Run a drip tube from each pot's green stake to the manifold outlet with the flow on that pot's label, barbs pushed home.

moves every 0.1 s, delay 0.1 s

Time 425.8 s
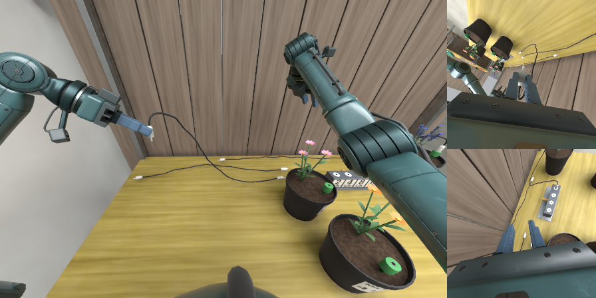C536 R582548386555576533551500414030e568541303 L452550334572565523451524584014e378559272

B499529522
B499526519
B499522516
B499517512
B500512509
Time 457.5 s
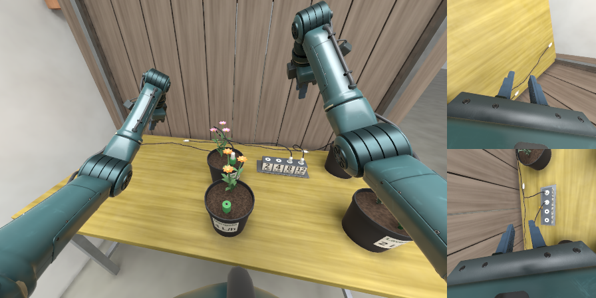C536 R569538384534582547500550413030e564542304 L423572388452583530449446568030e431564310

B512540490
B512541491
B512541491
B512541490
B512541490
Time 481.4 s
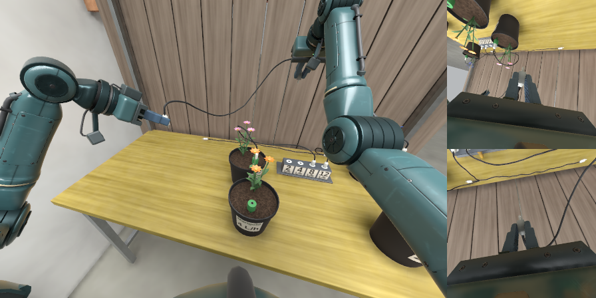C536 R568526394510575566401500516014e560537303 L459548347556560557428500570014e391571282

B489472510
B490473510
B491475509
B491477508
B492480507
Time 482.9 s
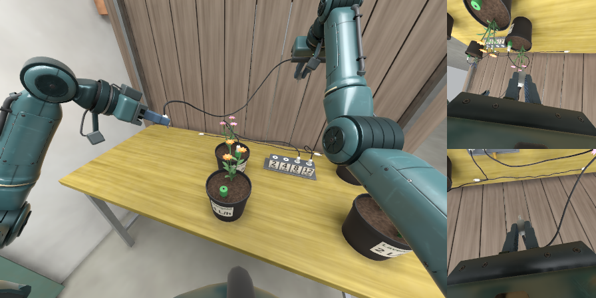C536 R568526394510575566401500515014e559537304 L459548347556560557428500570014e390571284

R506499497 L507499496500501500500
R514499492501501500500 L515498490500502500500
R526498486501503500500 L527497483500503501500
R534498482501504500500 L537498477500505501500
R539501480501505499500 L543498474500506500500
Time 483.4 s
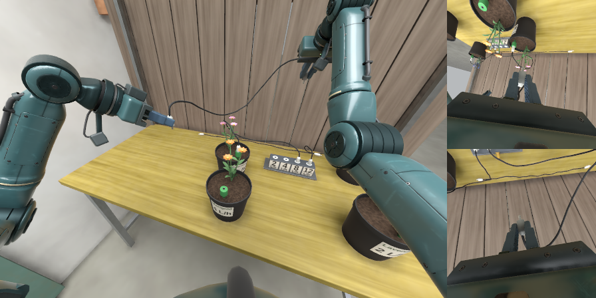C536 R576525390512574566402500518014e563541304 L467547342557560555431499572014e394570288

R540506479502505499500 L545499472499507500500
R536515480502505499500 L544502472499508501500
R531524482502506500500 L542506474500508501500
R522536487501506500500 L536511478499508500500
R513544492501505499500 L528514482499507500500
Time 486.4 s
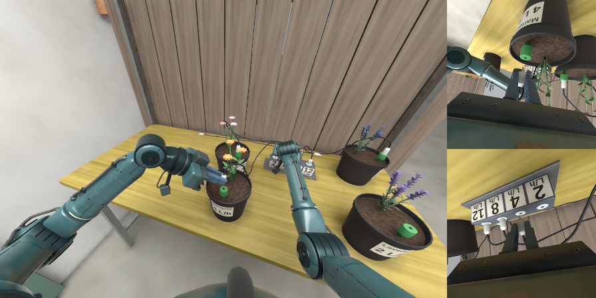C536 R579615393539564566414501551014e556597283 L501587327574564522471500596014e403589283

R507500513 L500506500
R506499509 L500504500
hold
R501500501
hold
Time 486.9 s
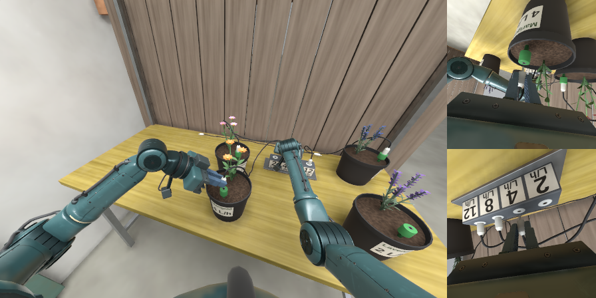C536 R582615397539564566414500550014e558593287 L501589327574564522471500596014e403590282

hold
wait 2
R499502500 L500502499
R499505500 L500505499
R499507500 L500507500e502505496
R499508500 L500508500
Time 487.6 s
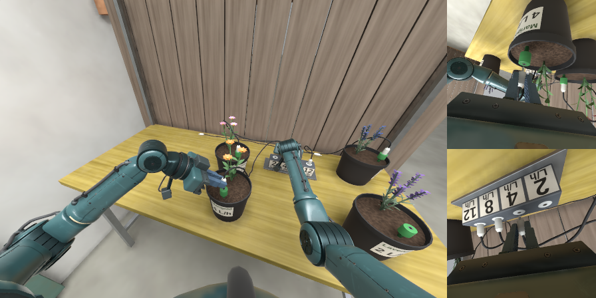C536 R582617397539564566414500551014e558594286 L501591327573564522471500596014e403591281

R500510500499500501500 L500509500500500501500
R500512500 L500511500
R500512501499500501500 L500511500499500502500
R500513500 L500509500
R500514500498500501500 L500510500498501502500
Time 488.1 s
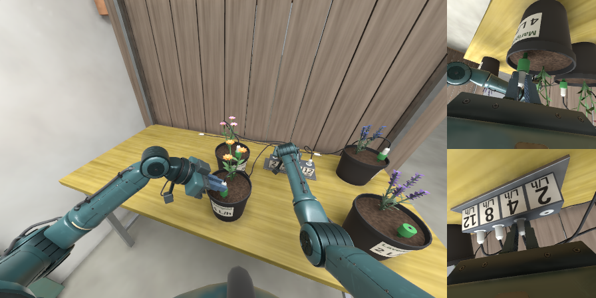C535 R582620397539564566414500551014e558594287 L501594328573564523471499596014e403593280

hold
hold
R500518500497500502500 L500512500498500504500
R500522500496500502500 L501515500498500505500
hold
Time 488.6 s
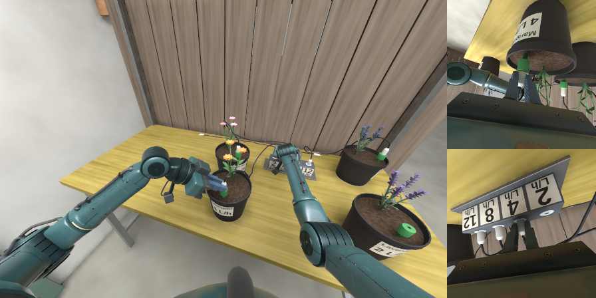C535 R582621398539564566414500551014e558593288 L501594328573564523471499596014e404593281

hold
R500527500495500503500 L501518500496501505500
R500530500 L501521500
R500531500494500503500 L501522500
hold
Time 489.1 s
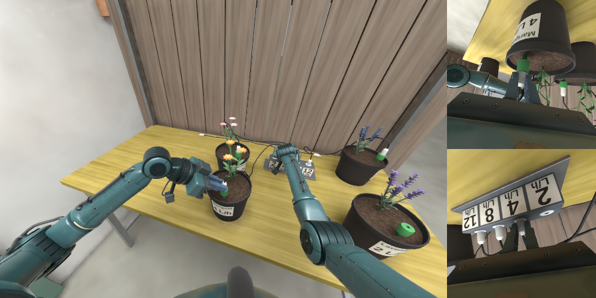C535 R582621399539564566414500551014e558593289 L501595329573564524471498596014e404593282

hold
R500524500495500502500 L501516499496501504500
R500516500497500502516 L501511500497501503516
R500508500498500501500 L500506500499501502500
R500500501499500500500 L501498500501500500500
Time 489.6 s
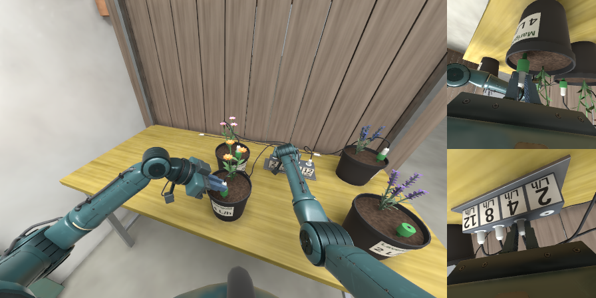C536 R581621397539564566414500551021e558594287 L501595327573564523471498596022e403593280

R500496500500500500500 L501494500501500499500
R499495499 L499496499
R497495494 L493497498
R494493490499499500500 L485496497499500501500
R490487486498498498500 L472498496497499504500
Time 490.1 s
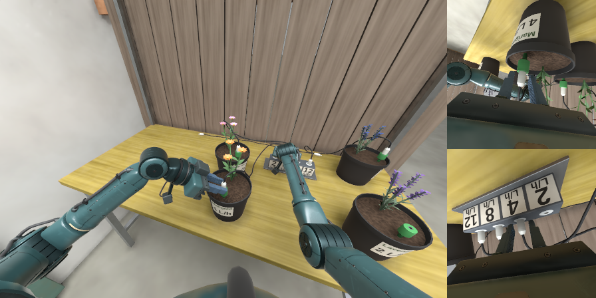C536 R580619395539564566414500551030e556596284 L499594326573564524471498596030e400591278

R488481486497496496500 L459502496495499508500
R489477490496493493500 L450509497493499511500
R491475496495491491500 L446515499491498514500
R492473499494490490500 L444518499490498515500
R493472500493489489500 L444518497489498515500
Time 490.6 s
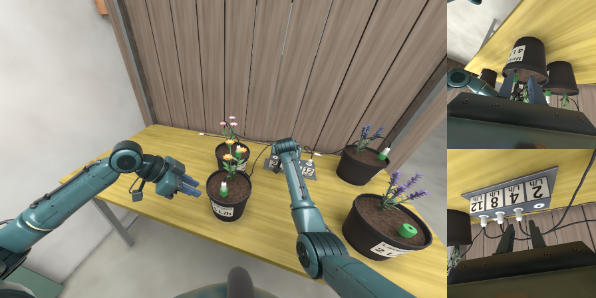C536 R575608390539565566409514540030e556597284 L475597325559579517468504595030e386581271

R493473500493489489500 L443518495488497515500
R493472501493490489500 L443517494487496516500
R493472500493490489500 L443515492487495515500
R492472500493489489500 L443514490487495514500
R492472500493489489500 L443514488488495514500
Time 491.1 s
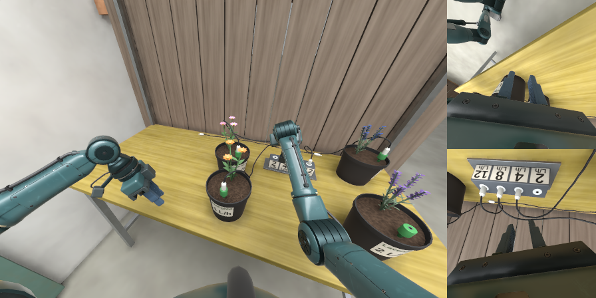C536 R571593390539565565409536518030e557590289 L444606321535593500459516590030e377570264

R492471500493489489500 L444513486488494513500
R493471500493489489500 L444512485487494513500
R492470500492489489500 L444510484487493513500
R492470500492489489500 L445509483489492512500
R492470500493488488500 L446509481489492511500
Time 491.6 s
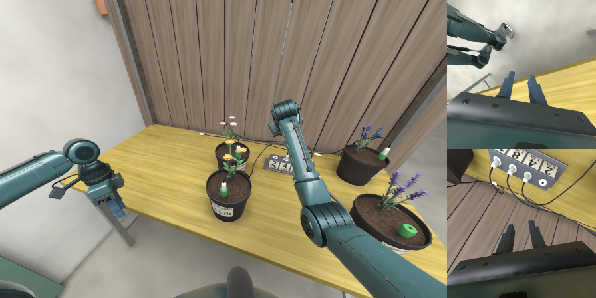C536 R567577390539566564417555493030e558581295 L414612313514597480445525580030e371561256

R492470500493488488500 L446508480490492511500
R492470500492488489500 L446507480490491511500
R492469500492488489500 L446506479491491511500
R492469500493488488500 L447506478493491510500
R493469500493489488500 L448505477494490510500
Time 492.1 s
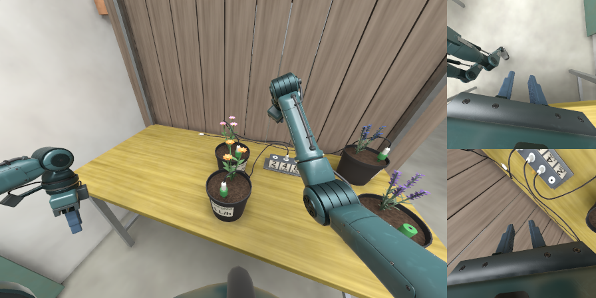C536 R562560390539567564435569467030e559569300 L385616301500593464428526565030e368551248

R492469500493489488500 L449505477495490509500
R492470501493489489500 L449505477496491509500
R492471500493489489500 L449504477498491509500
R493471500493489489500 L451504478499491508500
R493473500493490490500 L454503479500492507500
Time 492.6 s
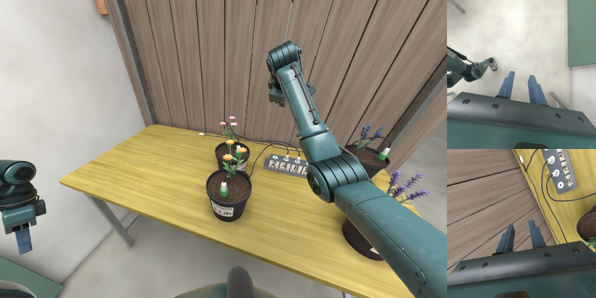C536 R558544391540567563460574447030e557554303 L357619289493590456414517549030e367540243

R494479500495492492500 L464503484500494506500
R496486500497494495500 L476502489500496504500
R499494501 L488501495
R500498500500499499500
hold
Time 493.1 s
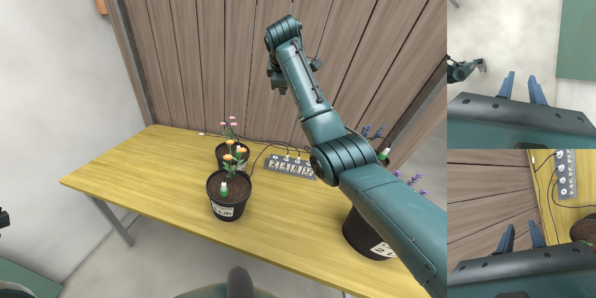C536 R556535391540567563474574438030e556548304 L343620282490589455410511541030e368537242

hold
hold
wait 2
B500501498
B499503494
B498506490
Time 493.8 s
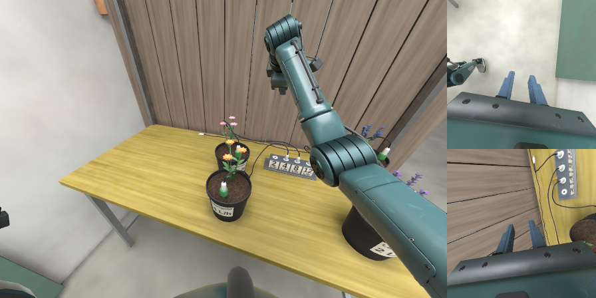C536 R556535390540567563474574438030e556548304 L343620282490589455410511542030e367537243

B497509486
B497511482
B496513478
B496516474
L500500499 B495518471
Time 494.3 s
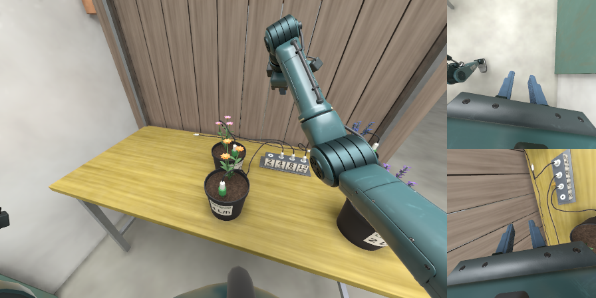C536 R556535390540567563474574438030e556548303 L343620282490589455410511542030e367537243

B495520467
B494522463
B493525460
B493527457
B493529453
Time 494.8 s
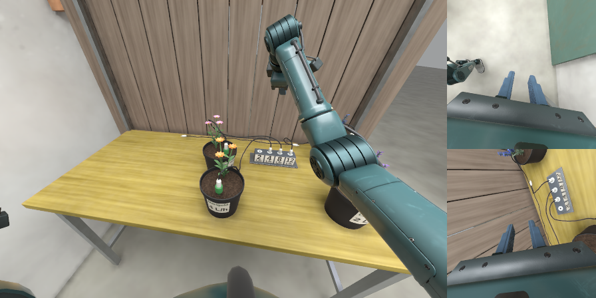C536 R556535391540567563474574438030e556548303 L343620282490589455410511542030e366537244

R500500501 B492530450
B492532448
B492533445
B491535443
B491536441
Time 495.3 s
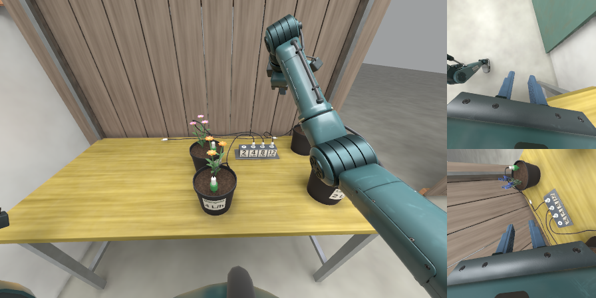C536 R556535391540567563474574438030e556548302 L343620282490589455410511542030e366537245

B491538439
B491539437
B490539436
B490540435
B491541434
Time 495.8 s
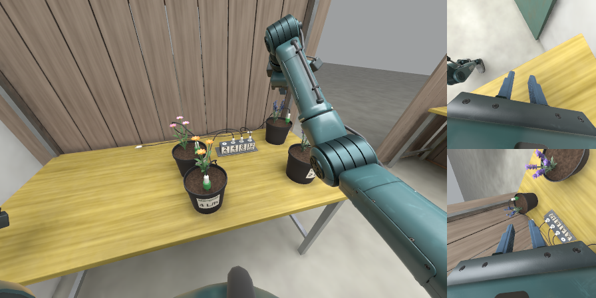C536 R556535391540567563474574438030e556548302 L343620282490589455410511542030e366537245

B491541433
B490541433
B490541433
B490541433
B490541433
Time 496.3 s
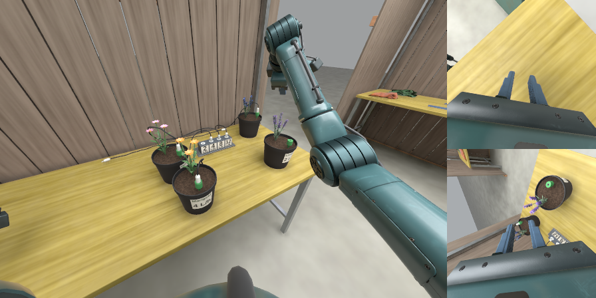C536 R556535391540567563474574438030e556548302 L343620282490589455410511542030e366537245

B490541433
B491540435
B491539436
B491539437
B491538438
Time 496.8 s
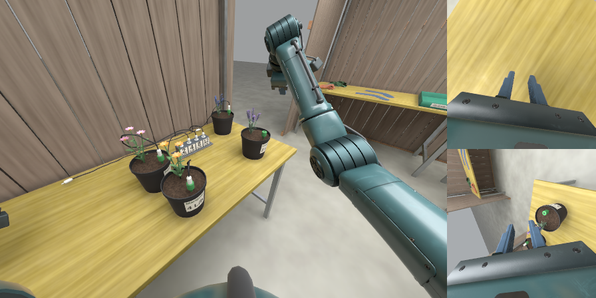C536 R556535391540567563474574438030e556548302 L343620282490589455410511542030e366537245

B491537440
B491535443
B491533445
B492532447
B492531450
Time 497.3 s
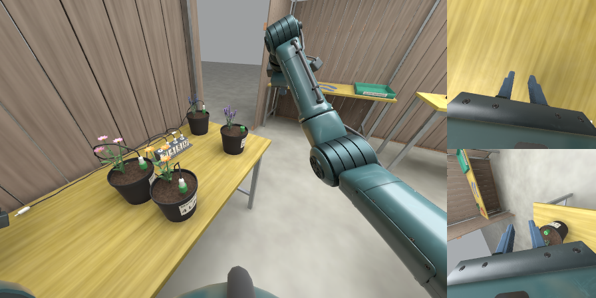C536 R556535391540567563474574438030e556548303 L343620282490589455410511542030e366537244

B493529453
B493527456
B493525459
B494523462
B495521466
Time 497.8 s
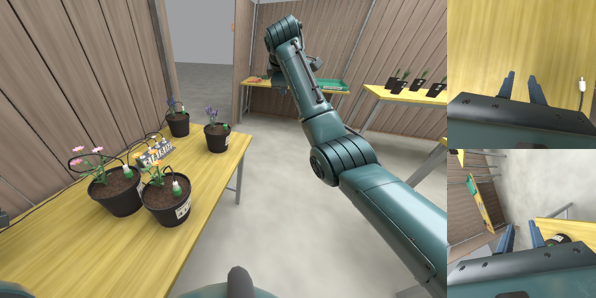C536 R556535391540567563474574438030e556548303 L343620282490589455410511542030e367537244

B495518470
B495516474
B496514477
B497512481
B498509485
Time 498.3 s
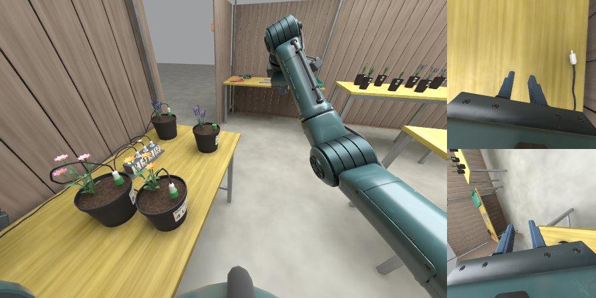C536 R556535391540567563474574438030e556548304 L343620282490589455410511542030e367537243

B498506489
B498504493
hold
hold
hold
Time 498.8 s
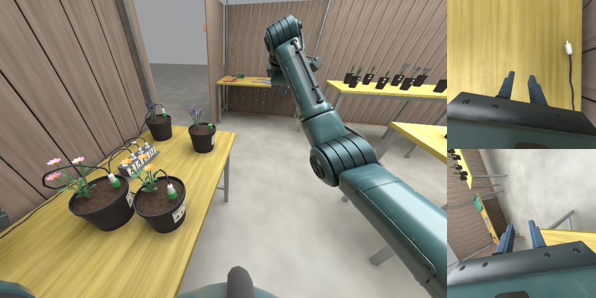C536 R556535391540567563474574438030e557548304 L343620282490589455410511542030e368537242

hold
hold
hold
R500499500499498498500 L496501499500499501500
R500499500499496496500 L491502498500499502500
R500498499498494493500 L483504497499498504500
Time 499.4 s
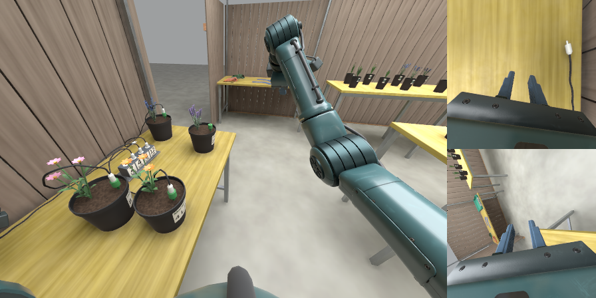C536 R556535391540566563477574437030e557548304 L342620282489589455409510541030e367537242

R499498498496492491500 L476505495499497506500
R499498497495489489500 L472505494499496507500
R499497496495488488500 L469505493499496508500
R500497496494488488500 L468506494499496508500
R499496497492489488500 L468506494499496509500
